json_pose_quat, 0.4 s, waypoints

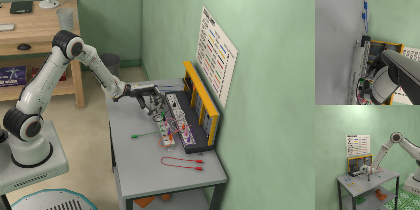R 722 77 856, 33 -81 -49, 94 31 13, 11, tips 24 44 154, 25 90 156, 9 62 105, -14 57 94, -30 56 84. Base. Camera 66 -1074 2033, 37 66 -65, 89 -45 4
{"arm": {"position": [0.722, 0.077, 0.856], "rotation": [0.439, 0.530, 0.681, -0.250], "gripper": 0.011, "thumb": [0.024, 0.044, 0.154], "index": [0.025, 0.090, 0.156], "middle": [0.009, 0.062, 0.105], "ring": [-0.014, 0.057, 0.094], "little": [-0.030, 0.056, 0.084]}, "base": [0.000, 0.000, 0.000]}

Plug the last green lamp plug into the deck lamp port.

{"arm": {"position": [0.700, 0.109, 0.873], "rotation": [0.483, 0.478, 0.712, -0.177], "index": [0.024, 0.090, 0.156]}}
